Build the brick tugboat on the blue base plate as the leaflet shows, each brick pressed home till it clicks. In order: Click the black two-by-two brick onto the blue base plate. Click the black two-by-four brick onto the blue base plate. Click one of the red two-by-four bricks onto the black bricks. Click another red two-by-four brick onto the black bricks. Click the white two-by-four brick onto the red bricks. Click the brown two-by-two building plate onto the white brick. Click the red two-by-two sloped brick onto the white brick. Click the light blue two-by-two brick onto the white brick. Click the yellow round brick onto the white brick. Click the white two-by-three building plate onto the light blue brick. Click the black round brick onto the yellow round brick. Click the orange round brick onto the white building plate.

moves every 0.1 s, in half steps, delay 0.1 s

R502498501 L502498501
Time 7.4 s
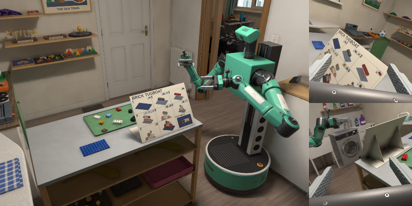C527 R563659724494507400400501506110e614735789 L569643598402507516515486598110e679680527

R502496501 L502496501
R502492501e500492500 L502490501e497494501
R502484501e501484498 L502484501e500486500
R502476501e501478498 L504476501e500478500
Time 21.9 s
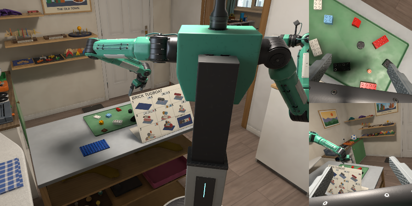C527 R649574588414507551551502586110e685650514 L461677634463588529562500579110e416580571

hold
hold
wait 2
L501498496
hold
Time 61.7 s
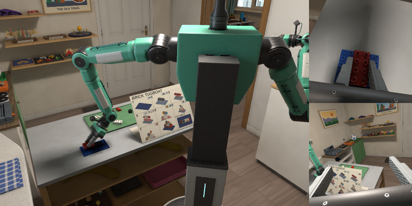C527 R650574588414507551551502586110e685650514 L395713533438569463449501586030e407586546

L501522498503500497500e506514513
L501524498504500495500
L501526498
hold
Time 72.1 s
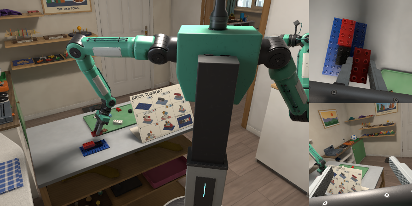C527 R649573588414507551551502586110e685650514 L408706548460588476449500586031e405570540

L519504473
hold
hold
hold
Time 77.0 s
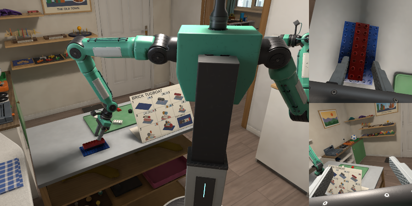C527 R650573588414507551551501586110e685650514 L406706546458588478453500589046e405570540

L465490551498534506500
L478492545497538507500
L486494540499538508500
L490494537499538508500
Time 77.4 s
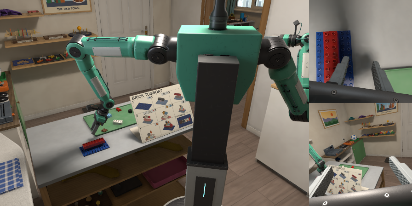C527 R649573589414507551551502586110e685650514 L399705557449585488477501597046e405570541

L492496536501538509500
L496498537501538509500
L499498536501538509540
L501498537501538509540
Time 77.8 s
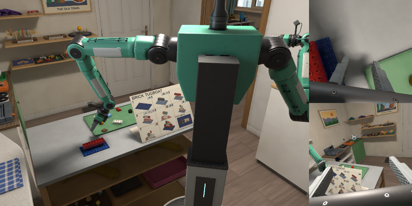C527 R649573588414507551551501586110e685650514 L397704565443582503506500600046e405572541

L501498535502538507536
L502498533503538508500
L505498532503536508500
L506500533503536508500
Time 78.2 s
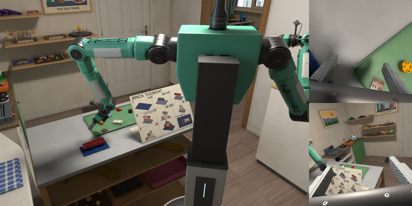C527 R649573588414507551551502586110e685650514 L398704573442579521534500594088e405574542

L508500533503538508500
L510500534504538506500
L511500532506538507500
L514500531506538507500
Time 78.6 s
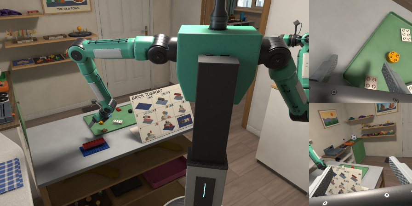C527 R649573589414507551551502586110e685650514 L400705581446575539559500581088e405575542

L515500532506538507500
L515500532507538505500
L518500531507538505500
L520500531507536505500
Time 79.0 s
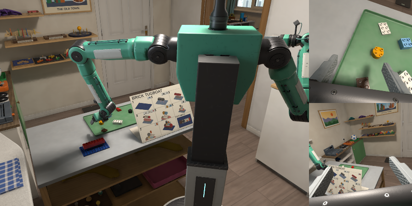C527 R649573588414507551551502586110e685650514 L403705588457571556580500561088e406577543

L522502530507536505500
L523502528507538503500
L525502529507538503500
L528504528507538503500
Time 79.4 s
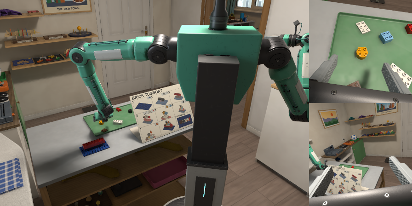C527 R649573589414507551551502586110e685650514 L407706595473567569593500536088e406579543

L532504528508538501500e504514512
L537504527508538501500
L542506530508538501500
L553512523508536501500
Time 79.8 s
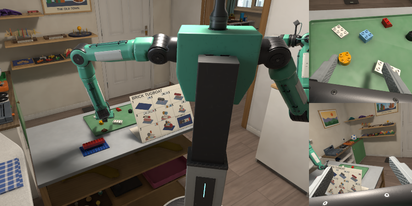C527 R649573589414507551551502586110e685650514 L415708601494562578600500508088e407582545

L564514523509534499500
L563514514504524500500
L556512505502512501500
L534506501
